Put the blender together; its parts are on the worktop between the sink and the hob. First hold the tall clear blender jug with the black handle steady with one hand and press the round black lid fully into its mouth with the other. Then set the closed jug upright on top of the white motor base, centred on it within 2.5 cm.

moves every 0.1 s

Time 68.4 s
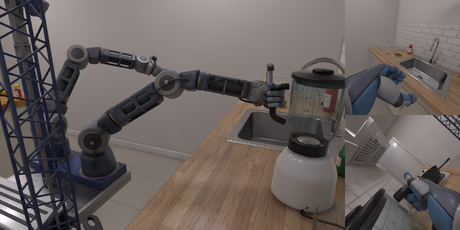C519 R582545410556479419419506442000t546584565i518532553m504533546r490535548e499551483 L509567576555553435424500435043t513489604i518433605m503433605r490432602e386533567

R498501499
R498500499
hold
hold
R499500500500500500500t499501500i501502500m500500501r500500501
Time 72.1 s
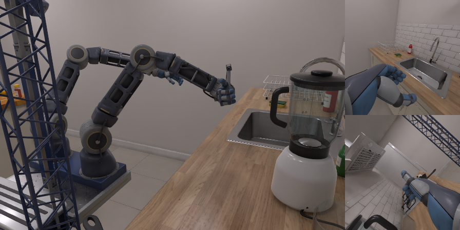C519 R553547433555479419419506442000t554580567i519568588m504570594r489565588e475529498 L509567576555553435424500435043t513489604i518433605m503433605r490432602e386533567

done
